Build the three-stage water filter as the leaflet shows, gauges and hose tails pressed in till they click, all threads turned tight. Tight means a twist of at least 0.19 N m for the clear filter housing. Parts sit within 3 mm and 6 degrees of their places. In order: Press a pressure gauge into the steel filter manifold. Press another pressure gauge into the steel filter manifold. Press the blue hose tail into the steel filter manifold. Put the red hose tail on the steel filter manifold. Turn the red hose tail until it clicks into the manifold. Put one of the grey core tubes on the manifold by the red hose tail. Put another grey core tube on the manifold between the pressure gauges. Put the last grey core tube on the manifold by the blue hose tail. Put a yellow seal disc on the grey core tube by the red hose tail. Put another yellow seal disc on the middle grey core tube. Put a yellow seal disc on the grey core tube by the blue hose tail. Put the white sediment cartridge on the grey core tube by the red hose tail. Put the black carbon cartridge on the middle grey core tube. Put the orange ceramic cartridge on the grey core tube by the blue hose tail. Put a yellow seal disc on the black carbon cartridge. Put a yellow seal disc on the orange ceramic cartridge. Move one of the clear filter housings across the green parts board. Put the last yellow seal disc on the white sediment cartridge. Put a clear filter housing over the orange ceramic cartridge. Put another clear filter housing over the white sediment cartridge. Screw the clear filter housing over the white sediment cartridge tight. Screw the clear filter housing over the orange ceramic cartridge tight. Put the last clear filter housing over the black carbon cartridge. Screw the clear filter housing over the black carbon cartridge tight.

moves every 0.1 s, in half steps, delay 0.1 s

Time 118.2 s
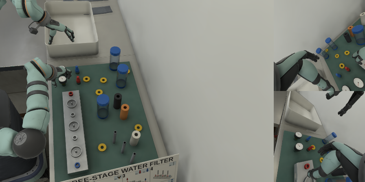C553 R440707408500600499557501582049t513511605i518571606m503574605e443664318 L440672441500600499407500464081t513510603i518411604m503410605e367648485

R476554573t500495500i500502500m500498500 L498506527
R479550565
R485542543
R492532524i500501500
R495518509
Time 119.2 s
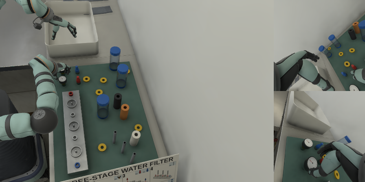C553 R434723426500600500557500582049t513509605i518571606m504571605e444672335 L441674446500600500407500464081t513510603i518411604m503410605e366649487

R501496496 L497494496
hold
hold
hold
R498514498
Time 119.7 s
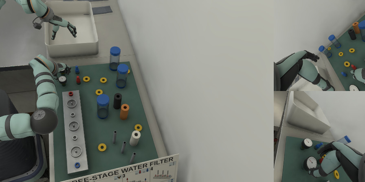C553 R435723425500600500557500582050t513509605i518571606m504571605e444672334 L441674446500600500407500464081t513510603i518411604m503410605e366649487

R497530496t500503500i500498500m500497500
R497532496t500505500i500496500m500495500
R498526498i500496500m500495500
R498514498t500505500i500495500m500495500
Rt500504500i500495500m500495500
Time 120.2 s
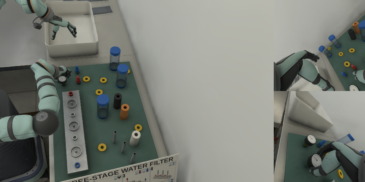C553 R435730425500600500557500582043t513512605i518568606m504567605e445677335 L441674446500600500407500464081t513510603i518411604m503410605e366649487

Rt500504500i500495500m500495500
Rt500499500i500499500m500495500
Rt500506499i500495499m500498499
Rt501522495i500486497m500494498 L497500496t500498501i500502501m500503500
R498494498t503535488i499478493m500490496 L487510494500506500500t500492501i500508501m500508500
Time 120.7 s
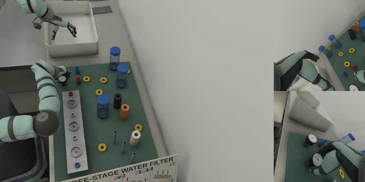C553 R434730425500600500557500582038t513513605i518564606m504562606e445677335 L441674446500600500407500464081t513510603i518411604m503410605e366649487

R498488498t504537486i499476492m500488496 L474526490500512500500t500489501i500511501m500512500
R497472496t504537486i499474492m500487496 L468552489500520500500t500488500i500512500m500512500
R500458490m501487496 L468574489500528500500t500488500i500511500m500512500
R508450466 L472584491500534500500t500491501i500505501m500503500
R516446436 L476588492498538500500t500497500i500501500m500501500
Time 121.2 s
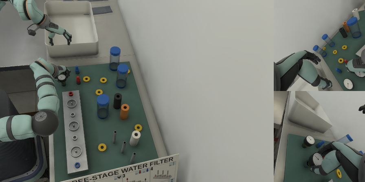C553 R435725424500600500556500583033t513516604i519563605m503561605e444674333 L435685444500600500402500478060t513497604i518425605m504424605e362656493

R520452415 L482588491498538500500t500497500i500501500m500501500
R525460407 L484588491500536500500t501484498i500510499m500507499e490574522
R528468402 L489590494500534502500t500499500i500500499m500502500e489572520
R530474404 L493586497500528502500t500495500i500504500m500503500
R530478404t506537485 L496566499500518500500t499508500i500497500m500499500
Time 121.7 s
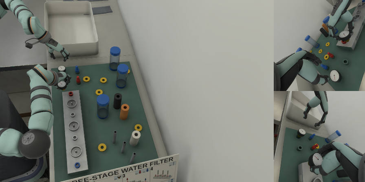C553 R441714403500600501556499583033t512516604i519562605m504561605e443668309 L430711443500600500401500513041t513484604i518433605m504430605e357674501

R530478402 L496544499500510500500
R532482399 L498522498500504500500
R534486401 Lt500502500
R536492403 L498498498
R538496402
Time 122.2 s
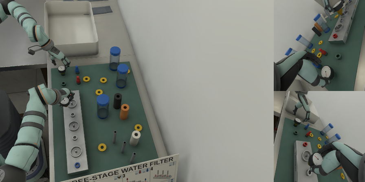C553 R451710373500600501556499583033t513516604i519563606m504561605e428666277 L430722442500600500403500522050t513492604i518430605m504429605e356681502

R538498404
R537504408
R535512417
R529518430
R517524457
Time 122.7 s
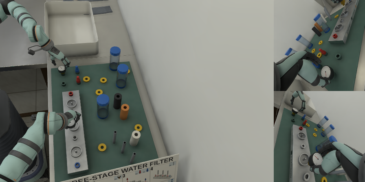C553 R461711351500600501556499583033t513516604i519563606m504561605e415665265 L430722442500600500403500522050t513492604i518430605m504429605e356681502

R507526481
R501516496
hold
hold
R496496501
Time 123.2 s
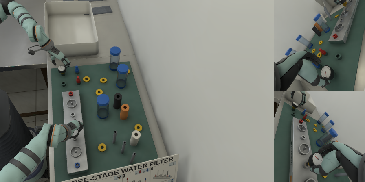C553 R464717345500600500557500582033t513516604i519563606m504561605e412666263 L430722442500600500402500522050t513492604i518430605m504429605e356681502

hold
hold
hold
hold
hold
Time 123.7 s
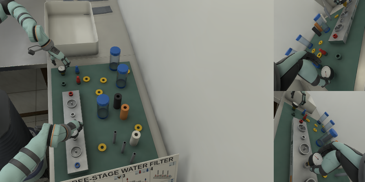C553 R464717345500600500557500582033t513516604i519563606m504561605e412666263 L430722442500600500402500522050t513492604i518430605m504429605e356681502

R496496503 L498496502
Rt506537485i497474491
hold
hold
hold
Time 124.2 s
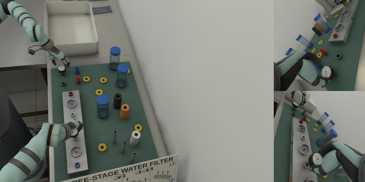C553 R464717345500600500556500583033t515516605i517563605m503561605e413666263 L430722443500600500403500522050t513492604i518430605m504429605e356681502

hold
hold
Rt500537485m501490497
hold
R498500500
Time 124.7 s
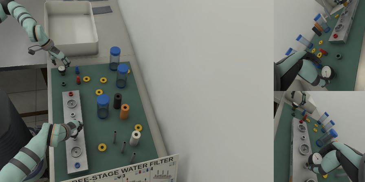C553 R464717345500600500556500583033t518516605i516563605m503560605e413666263 L430722443500600500402500522050t513492604i518430605m504429605e356681502

R498506498t499537485
R497512496
R498514498
R498510500
R496504501
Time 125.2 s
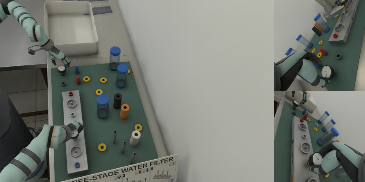C553 R464720345500600500557500582033t515516605i516563605m503561605e413666263 L430722443500600500402500522050t513492604i518430605m504429605e356681502

Rt500537485m501489496
hold
hold
R498498500
R498502500
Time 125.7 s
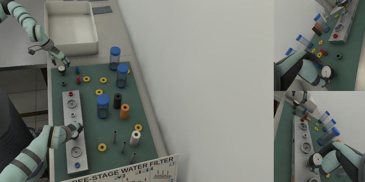C553 R464721345500600500557500583033t513516604i516563605m503561605e413666263 L430722443500600500402500522050t513492604i518430605m504429605e356681502

R498506500
R498508500
R498508500
R498510498
R498514498
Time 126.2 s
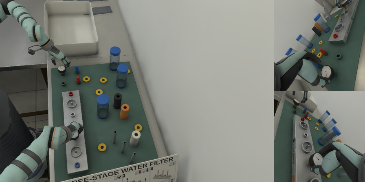C553 R464722345500600501557499582033t512516604i516563605m503561605e413667263 L430722443500600500402500522050t513492604i518430605m504429605e356681502

R500518498
R500520498t505536486m501487496
hold
hold
R500520498t506544479i501470489m501485495
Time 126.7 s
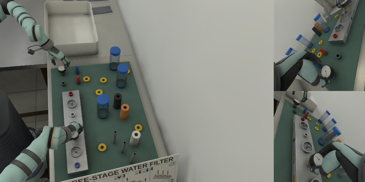C553 R464723345501600501557499582033t512516604i516562605m502561605e414667263 L429722443500600500403500522050t513492604i518430605m504429605e356681502

R500522498t507545478i501469488m502484495
R499524496t507546477
hold
R498524498
hold
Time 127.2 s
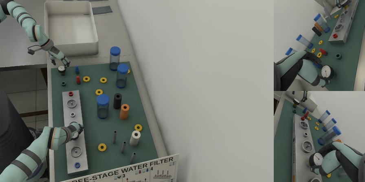C553 R464723345501600501557499582033t512516604i518562605m503561604e414667263 L429722443500600500403500522050t513492604i518430605m504429605e356681502

hold
R498508500t503528491i499482495m500491497 L504514499
R498494500t500503500i500498500m500499500 L508530499t500497500i500503500m500502500
R498492500t500499500i500501500m500501500 L506532499t500495500i500505500m500505500
Rt500499500i500502500m500502500 L498524498t500495500i500505500
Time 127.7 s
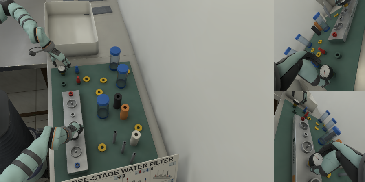C553 R464723345500600500557500582034t512515604i518562605m503561605e414667263 L431726443500600500402500522050t513492604i518430605m504429605e357684502

Rt500500499i500502500m500502500 L494512499t501500500i500505500m500505500
R496492499t500499499i500503500m500503500 Lt500501500i500505500m500505500
R496478501t500493499i500508500m500509500 Lt500502500i500505500
R497464496t500493500i500510500m500511500 Li500505500m500504500
R501454480t500495501i500506500m500507500 Li500505500m500504500
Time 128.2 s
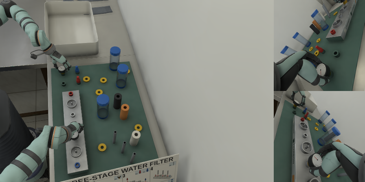C553 R464719345500600500557500582046t512510604i518569605m503567605e412666262 L431730443500600500403500522040t513490605i518438605m504437605e356686502

R503450461t500499501i499500500m500501500 Li500501500m500504500
R504458442 L498496498i500499500m500504500
R505470432 L498490498m500502500
R504482440t500501500i500499500 L498476498t501484498i500510498m500503499
R503492457 L500462490t502473494i499518495m500506497
